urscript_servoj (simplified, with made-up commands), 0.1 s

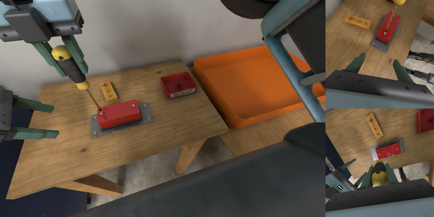R joints 148 -5 -93 68 117 -95 77, 476 91 226, 2 0 -100, -6 -100 0, 31. L joints 137 69 -102 123 111 -58 -24, 450 205 108, 15 -55 -82, -96 -27 0, 80. Torso joints 368. Base. Camera 198 -22 400, 56 -17 -81, -30 -96 0
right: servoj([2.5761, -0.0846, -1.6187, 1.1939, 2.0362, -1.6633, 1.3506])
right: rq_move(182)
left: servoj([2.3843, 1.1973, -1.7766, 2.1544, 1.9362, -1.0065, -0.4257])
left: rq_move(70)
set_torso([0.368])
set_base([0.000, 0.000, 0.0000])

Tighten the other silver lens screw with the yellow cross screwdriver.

right: servoj([2.5650, -0.0726, -1.5957, 1.2075, 2.0207, -1.6626, 0.8985])
right: rq_move(255)
left: servoj([2.3876, 1.1979, -1.7745, 2.1553, 1.9378, -1.0090, -0.4245])
set_torso([0.367])
set_base([0.000, 0.000, -0.0001])
